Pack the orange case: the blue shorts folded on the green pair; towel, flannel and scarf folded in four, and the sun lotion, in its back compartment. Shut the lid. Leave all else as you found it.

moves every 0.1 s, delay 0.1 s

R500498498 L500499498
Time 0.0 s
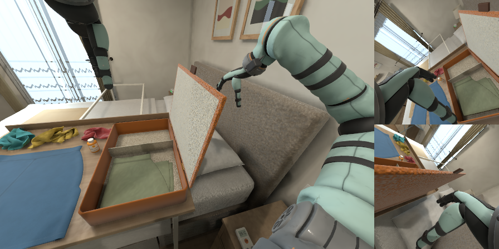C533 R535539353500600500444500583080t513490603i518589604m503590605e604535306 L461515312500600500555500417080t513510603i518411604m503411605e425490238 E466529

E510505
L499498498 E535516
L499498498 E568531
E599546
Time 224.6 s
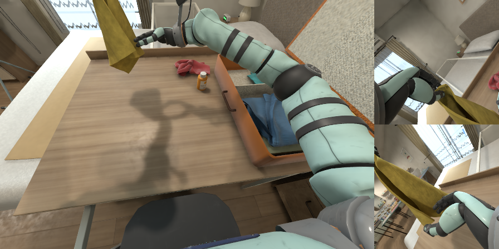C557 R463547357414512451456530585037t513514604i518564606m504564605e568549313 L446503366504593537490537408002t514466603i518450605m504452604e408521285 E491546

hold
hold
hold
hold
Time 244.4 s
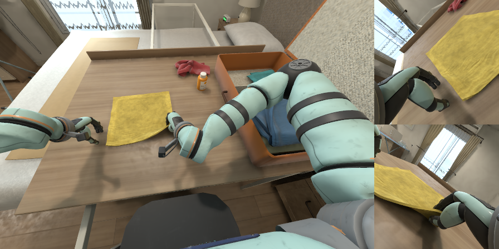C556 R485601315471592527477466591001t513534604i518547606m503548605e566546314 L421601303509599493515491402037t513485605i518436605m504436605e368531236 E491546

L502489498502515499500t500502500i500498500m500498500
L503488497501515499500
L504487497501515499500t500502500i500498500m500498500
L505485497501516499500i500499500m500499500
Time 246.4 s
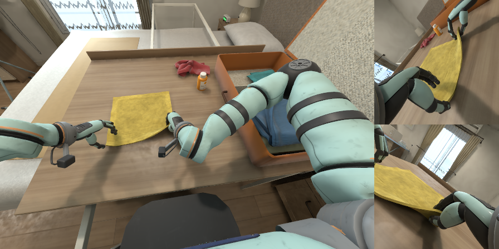C556 R485601315471592527477466591001t513534604i518547606m503548605e566546314 L434601300507600503461506408044t512489605i518433605m504432605e368532233 E491546

L502505499
L502501499
hold
Lt501500500
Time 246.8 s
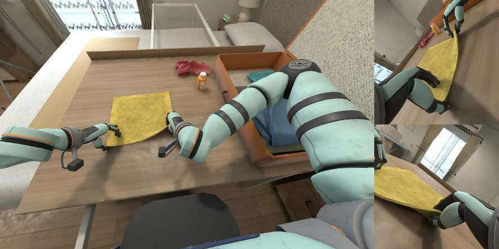C556 R485601315471592527477466591001t513534604i518547606m503548605e566546314 L435604300507600504461507408044t512489604i518433605m503432605e367534235 E491546

Lt501498500i500502500m500502500
Lt502494500i500504500
L501501500t502487498i500508499m500504499
L501501501t502481497i500510498m500506499
Lt502483497i500509498m500506499
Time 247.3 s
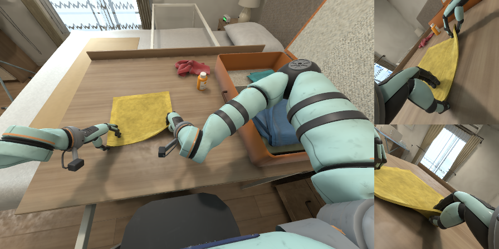C556 R485601315471592527477466591001t513534604i518547606m503548605e566546314 L435604300507600504461506408038t512486604i518437605m503434605e367534235 E491546

L501500501t501489498i500508499m500506500
Lt500493499i500507499m500506500
L500499500t500495499i500506499m500506500
L500499500500500500500t500495499i500505499m500506500
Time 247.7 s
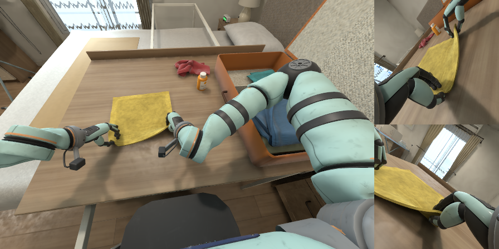C556 R485601315471592527477466591001t513534604i518547606m503548605e566546314 L435604300507600504461507408012t514469601i518447603m504441604e368534236 E491546

L501500500t500495499i499505499m500505500
L501500500m500505500
Lt500496499i500504500m500505500
L500500500t500495498m500505499
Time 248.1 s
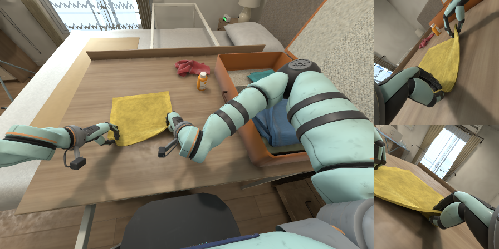C556 R485601315471592527477466591001t513534604i518547606m503548605e566546314 L435604301507600505461507408005t514466601i517451603m503445604e368535236 E491546

L500500501t500494498i500504499m500505499
L501500501i500505499m500505499
hold
L500500500t500493498
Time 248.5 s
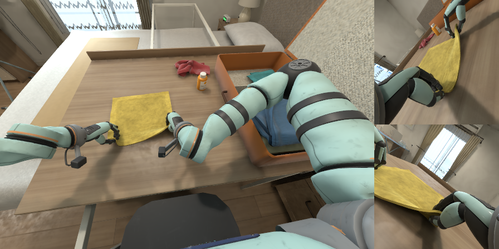C556 R485601315471592527477466591001t513534604i518547606m503548605e566546314 L436604301507600505461507408003t514466602i518453604m503448604e368535237 E491546

L501500501i499505498m501504499
Lt500492497
Lt500492497i499506498m500504500
L500500500i500506498
hold
Lt500491497m500503499
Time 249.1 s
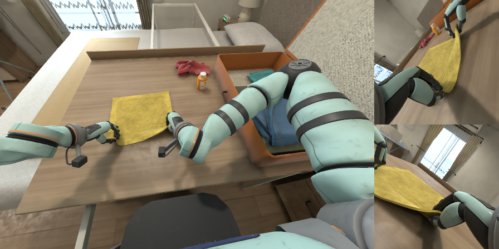C556 R485601315471592527477466591001t513534604i518547606m503548605e566546314 L436604302507600505461507408001t514466602i518453604m503451604e368535237 E491546

Li500507498
hold
R500498499 L500500500m500503499
R500496501499500499500 L500495501499499499500t500490496
R500493503497500499500 L500488503498497499500i499507497m500503499
R500489507495500499500 L499481508498495498500
R499486510494500499500 L499477511498493498500
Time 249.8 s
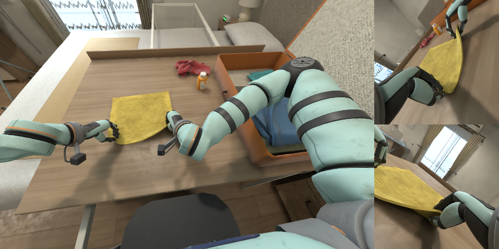C556 R485599316472593524477469592001t513534604i518547606m503548605e568543313 L436601303509600503464506407000t514466602i517453604m503453604e368533237 E491546

R499485513494500499500 L498477514498492498500
R498485515494500499500 L497480517498491498500
R497485517495500499500 L496483520499491498500i500508497
R497486518496500499500 L496486521499492498500
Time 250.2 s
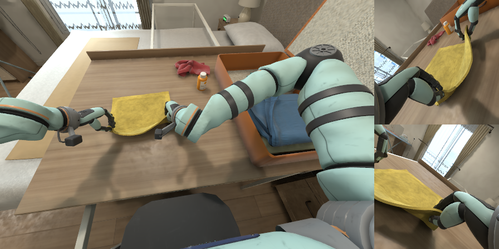C556 R484594322474595516476478595001t513534604i518547606m503548605e570536313 L434592310512599501476504403000t514466602i517453604m503453604e369531240 E491546

R498489515497500499500e502490498 L496490517500494498500e505497510
R499493510498500500500e501493499 L498494512500496499500m500503499
R500495504 L499496505
hold
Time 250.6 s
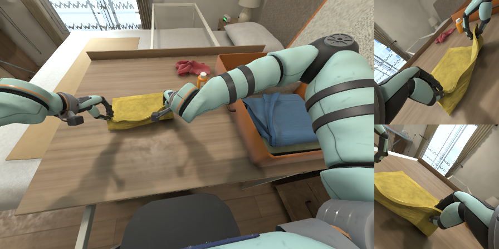C557 R482590328475596512476482595001t513534604i518547605m503548605e571533312 L433589317514599501484503401000t514466602i517453604m503453604e370530243 E491546

L501497499t501489496
R501499499 L501498499
hold
hold
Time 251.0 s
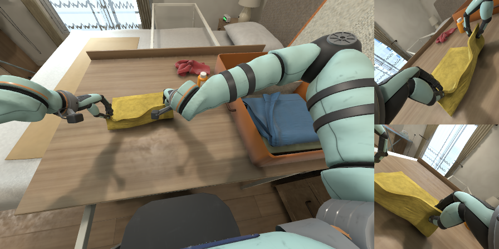C557 R482590328475596512476482595001t513534604i518547605m503548605e571533312 L432588317514599501484504401000t514465603i517453604m503453604e370530243 E491546

R501499499
R501500499
hold
hold
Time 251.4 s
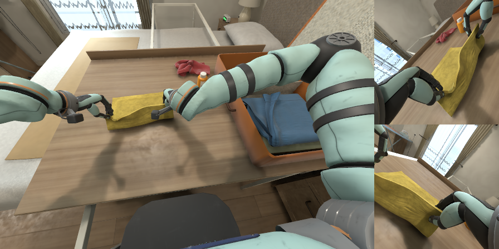C557 R482590328475596512476482595001t513534604i518547605m503548605e571533312 L432589317514599501484504401000t514465603i518453605m503453604e370530243 E491546

hold
hold
hold
hold
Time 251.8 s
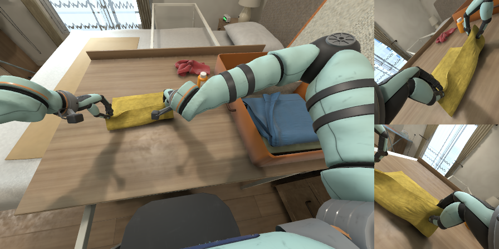C557 R482590328475596512476482595001t513534604i518547605m503548605e571533312 L432589317514599501484504401000t514465603i518453605m503453604e370530243 E491546

hold
R500498505499500499500 L500498506499499500500
R499498511497500499500 L498497513499497500500
R498499517496500499500 L497496519498496500500
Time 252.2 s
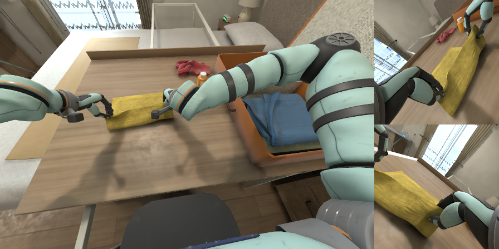C556 R482590329476596511476483595001t513534604i518547605m503548605e571533312 L432588318514599501484503401000t514465603i518453605m503453604e370530244 E491546

R497499522496501499500 L496496525498495501500
R496498523496501499500 L496496527498495501500
R496498523496501499500 L495497526497494500500
R496498524495501500500 L495498526497494500500
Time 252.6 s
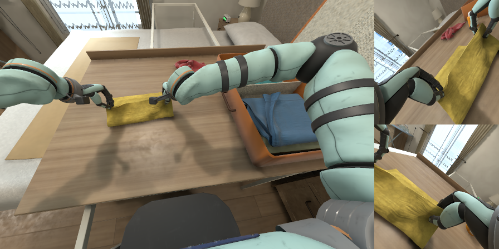C557 R480590339478597504476491597001t513534604i518547605m503548605e569533312 L430587330514599498492499400000t514465603i518453605m503453604e374531253 E491546

R495499524495501499500 L496499526498494501500
R496502524495501499500 L496503526498495501500
R496505523495500499500 L495507525497495500500
R496509522494501499500 L495511523497495500500
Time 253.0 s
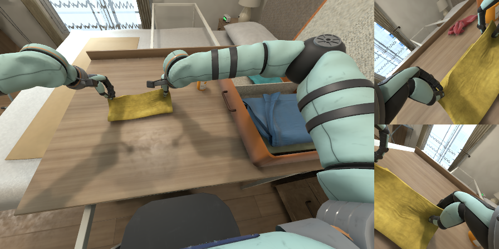C557 R478591349479598497478498597001t513534604i518547605m503548605e565534313 L428588340514599494500494400000t513465603i518453605m503453604e377533260 E491546

R497511520494501499500 L496514522497496500500
R497512517494501499500 L496516520496496500500e515507521
R498513514493502499500 L497517517496496500500e515508520
R499511509494502499500 L498514513497497501500
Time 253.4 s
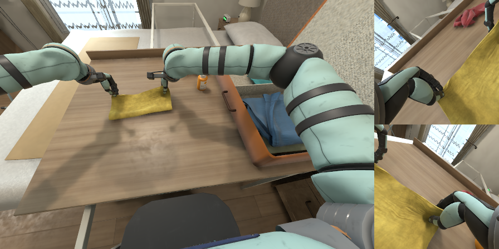C557 R476596358481597487479508597001t513534604i518547605m503548605e559539313 L425595350515598489506488401000t513465603i518453604m503453604e383536268 E491546

R500507504496501499500 L499510507498498501500
R500503501 L500503503
R501500499
L501498499
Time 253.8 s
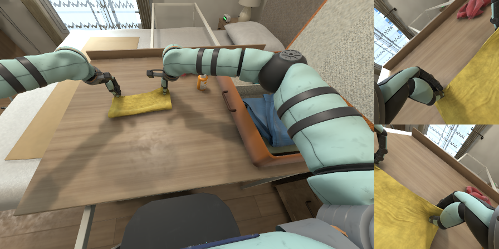C557 R476600360482597481480516597001t513533604i518546605m503548605e555542313 L424600354515598485509484402000t513465603i518453604m503453604e386539272 E491546

hold
hold
Rt501511496i499492497m500496498
R501499500t501502499i500499499m500500499 L501499500
R501499500t500496501i500503500m500502501 L501499500t501493498i500506498m501501500
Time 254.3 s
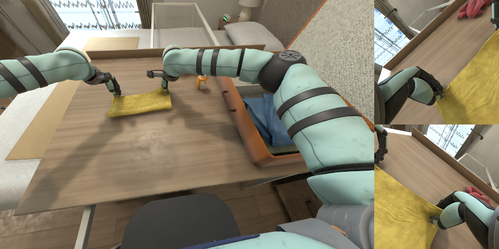C557 R476600361482597481481515597001t513533604i517547605m503548605e555542314 L424600355515598486509484402000t513465603i518453604m503453604e386539272 E491546

R501499501t500495501i500504500 L501499500t500502501i500499500m500497501
R501499501t500491501i500506500m501505500 L501499501t499508502i500494501m500494502
R500499501t500496500i500503500m500502500 L501499502i500495501m500496501
R500499502t500494500i500505500m500505500 L501498502t500510501i500492501m500494501
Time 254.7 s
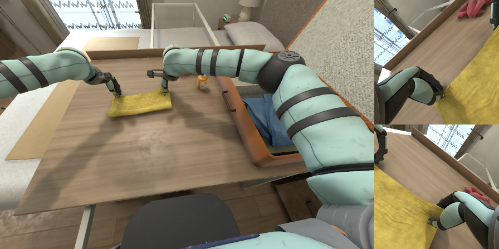C557 R476601361482597481481515597010t513528605i517551605m503551606e555542314 L424601355515598486510484402004t513468604i518451605m503450605e387539273 E491546

R500498502t500498500i500502500m500502500 L500498502t500504500i500498500m500499500
R500498503t500494500i500506500m500506500 L500498502501501500500t500507500i500494500m500494500
R501498504501500500500t500498500i500502500m500502500 L501497503t500501500i500499500m500499500
R501497505t500493500i500506500m500506500 L500497503501501500500t500506500i500494500m500494500
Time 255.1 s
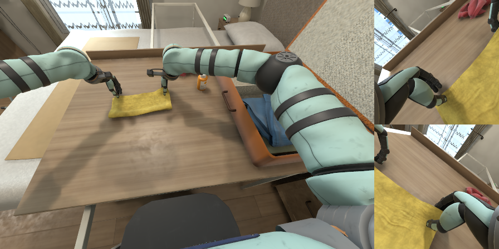C557 R475601363482597481480516597019t512523605i518555605m503555605e554543314 L424601357515598486509485402018t513476605i518445605m503445605e387540274 E491546

R500497505t500498500i500502500m500502500 L500497503501501500500t500502500i500499500m500498500
R500497504501500500500t500493500i500507500m500507500 L501497502t500507500i500494500m500493500
R501495502502499500500t500499500i500501500m500501500 L501495501501502500500t500501500i500499500m500499500
R502488500504497500500t500494500i500506500m500506500e501493500 L502488500502507502500t500506500i500494500m500494500
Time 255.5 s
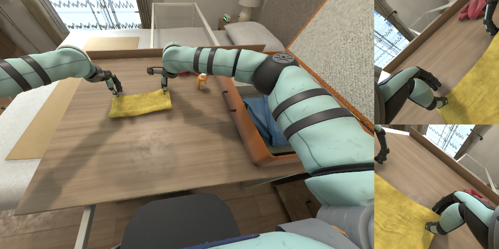C557 R475600366483597482480514597032t512517605i518562605m503562606e552543313 L424600359515598487507486401030t512482605i518439606m503439606e388540274 E491546

R504479499506494499500t500498500i500501500m500501500 L504480499502512503500t500502500i500499500m500499500
R508468499508491499500t500495500i500505500m500505500 L507472499503514504500t500506500i500495500m500495500
R511462499509490499500t500498500i500501500m500501500 L509468498504515504500t500501500i500499500m500499500
R512465499508491499500t501497500i500503500m500503500 L511473498503516503500t500504500i500496500m500496500
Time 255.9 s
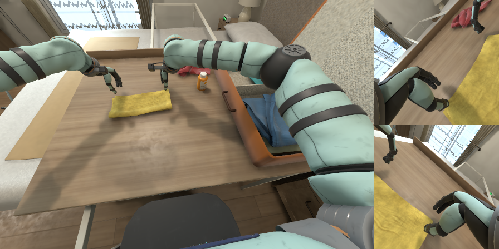C557 R477590366485598490470505595040t512513605i518566605m503566606e558536313 L425591359508599489490490401038t512486605i518436606m503435606e388537273 E491546

R513473499506491499500 L512483498502517503500t500501500i500499500m500499500
R515479498505491499500t500498500i500502500 L514490498502517503500t500503500i500497500m500497500
R516482496504491499500m500501500 L516492497502517502500
R518484493503490499500t500499500i500501500 L519493496502517502500
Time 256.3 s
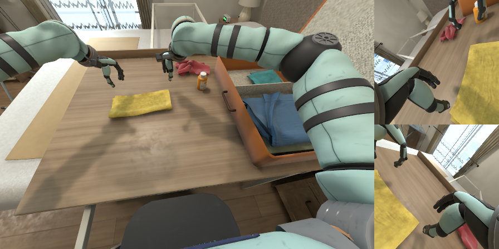C557 R483579366488599498457496590044t513511605i518568605m503568606e567532312 L430584359501600491465492407043t512488605i518433606m503433606e389537275 E491546

R519484491503490499500t500499500i500501500m500501500 L521494495501517502500t501502500i500499500
R521486490504491500500 L523494494501517502500
R522487490504491500500t500499500i500501500 L525494494502517502500i500499500m500499500
R524488488503491499500 L527495494502517502500
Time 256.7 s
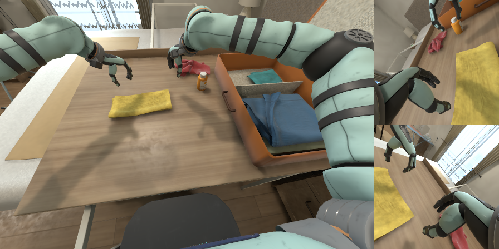C557 R491573363488599503445491583045t513510605i518568605m503568606e578531309 L439582357496600494442493419046t513490605i518432606m503432606e392538278 E491546

R525488487503491499500t500499500m500501500 L527496494502517502500i500499500
R525489487503491499500 L528497494501517502500
R526491486503491499500i500501500 L528497494501517502500t500501500
R527491485503490499500 L528497495502517502500
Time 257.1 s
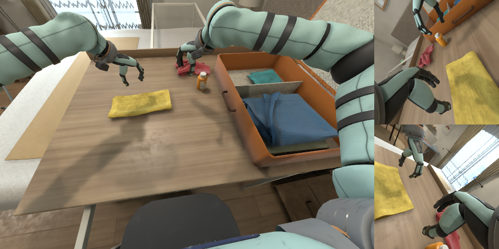C557 R502569358489599506434488574047t513510605i518569605m503569606e591530304 L451581355491600498423492436047t513490605i518431606m503431606e397539282 E491546

R529491485504490499500e527497483 L529499495502517502500e518502512
R531492484504489499500 L530503495501517502500
R533493482504487499500 L532508495501517502500
R535494481504486499500 L533515496500517502500
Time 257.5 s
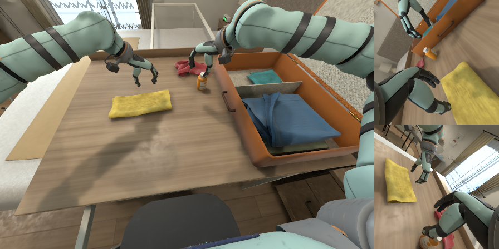C556 R513566353489599511424485563047t513509605i518570605m503569606e601529298 L462582354489599502411491455047t513491605i518431606m503431606e402540286 E491546

R536494481504487499500 L532519496500516502500
R529496484503490499500 L526516497501512501500
R519497488502493499500 L517511497501507501500
R509498493 L507505498500503500500
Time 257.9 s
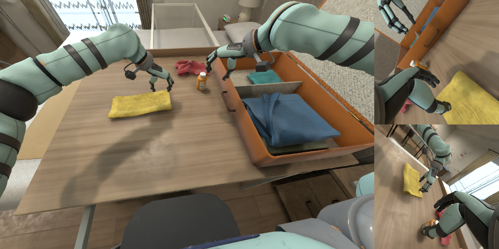C557 R528564345488598515414482547047t513509605i518570605m503569606e613529286 L475590353487599506403488477047t513491605i518431606m503431606e412546291 E491546

L501500499500501500500
hold
hold
R499498499
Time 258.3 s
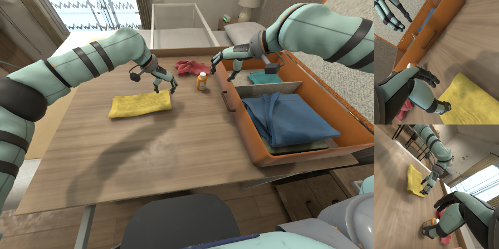C556 R530564344488598516412482544047t513509605i518570605m503569606e615529284 L478591353486599506403488480047t513491605i518431606m503431606e414547292 E491546

hold
L498498498
R498497498
hold
R498498499
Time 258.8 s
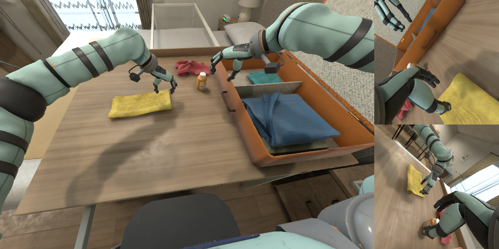C556 R530564344488598515412482544047t513509605i518570605m503569606e615529284 L478591353486599506403488480047t513491605i518431606m503431606e414547292 E491546

L499498498
hold
L499503499
L499514499498500500500
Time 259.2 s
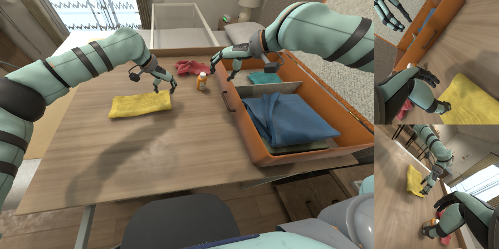C556 R530564344488598515412482544047t513509605i518570605m503569606e614529284 L477591353486599506403488480047t513491605i518431606m503431606e414547292 E491546

L499523500497500499500
L499527500497500499500
L499522500498500499500
L500511499499500500500
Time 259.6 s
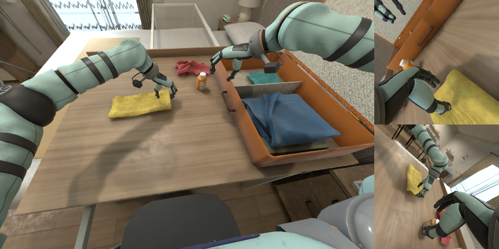C556 R530564344488598515412482544047t513509605i518570605m503569606e614529284 L477601353487599502403488480047t513491605i518431606m503431606e415552292 E491546

hold
Li500499500
Li500498500
Lt500499500i500501500m500501500
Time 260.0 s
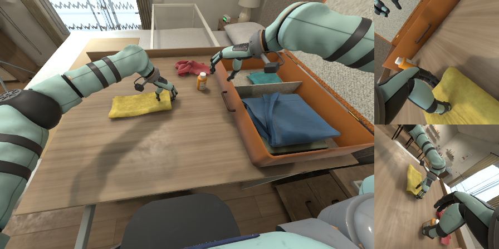C556 R530564344488598516412482544047t513509605i518570605m503569606e614529285 L478603353487599501403488480047t513491605i518432605m503431606e416554292 E491546

L498500499500500499500t500494500i500504500m500503500
L497500499t500489499i500507499m500504499
Lt501484498i500511499m500506499
L498500498t501483497i500511498m500507498
L498499498501500499500t501486497i500510498m500507499
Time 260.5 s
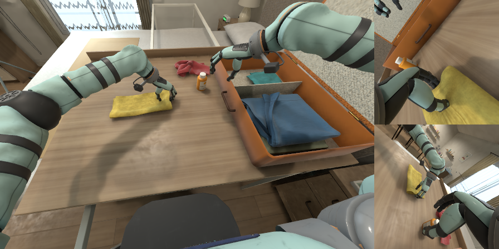C556 R530564344488598515412482544047t513509605i518570605m503569606e614529285 L477604353488599501403489480034t513483604i517438605m503435605e416555292 E491546

L498499498t501489497i500508498m500507499
L498499498500500499500m500505500
L498499499500500499500t500494499i500505500m500505500
L498499499500500499500t500495499
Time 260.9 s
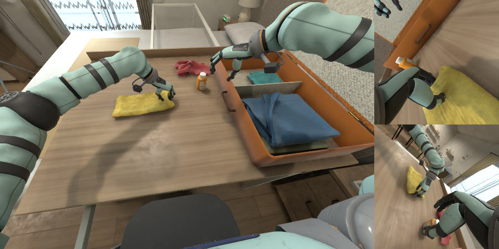C556 R530564344488598515412482544047t513509605i518570605m503569606e614529284 L476604353490599502402490480011t514470601i517448603m503444604e414555291 E491546

L498500498500500499500t500494499i500505499m500504499
L498500498500500499500t500494499i500506499m500504500
L498500499501500499500t501494499m500504500
L497500499501500499500t501494499i500506499
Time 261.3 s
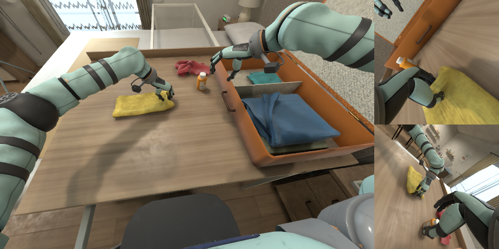C556 R530564344488598516412482544047t513509605i518570605m503569606e614529285 L476604353491600502402491480005t513467601i518450603m503448604e414555291 E491546

L497500498500500499500t501493498i499507498m500504499
hold
L497501499t501493498i499508498m500504499
hold
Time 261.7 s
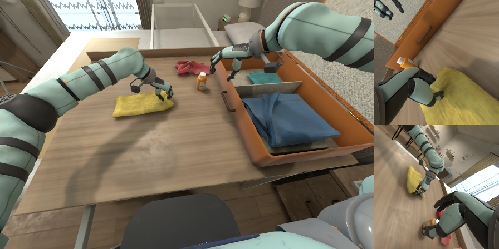C556 R530564344488598516412482544047t513509605i518570605m503569606e614529285 L476604353492600502402493480003t513466602i517451604m503450604e413556291 E491546

L497501499t501492497m501504499
L497501499i500509497m501505499
L497501499t501491497
L497501499
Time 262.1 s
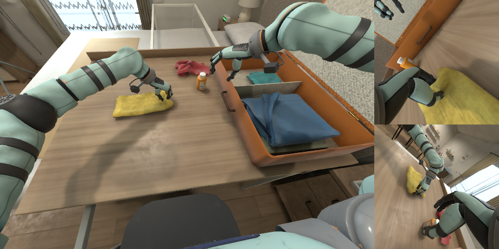C556 R530564344488598515412482544047t513509605i518570605m503569606e614529285 L475604353492600502402493480002t513466602i517452605m504451605e413556291 E491546

Li500509497
Lm500505498
Lt501490497
Li499509497
Lt501490496
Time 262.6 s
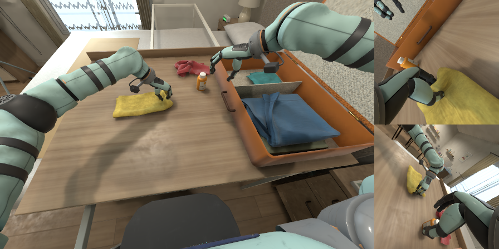C556 R530564344488598516412482544047t513509605i518570605m503569606e614529285 L475604353492600502402493480001t513465603i518452605m504451605e413556291 E491546

Lt501490496i499510496m500506498
L498499499500500499500
L497492499501500498500
L496483498502500496500
L495474497502500494500t501489496e488491496
